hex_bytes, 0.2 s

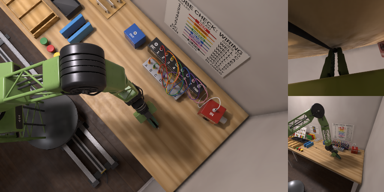R 34 1179 34, 53 57 -62, 76 0 65, 10. Camera 1188, -3 99 17, 100 3 0

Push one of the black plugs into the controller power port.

70D81373782D800822FFF
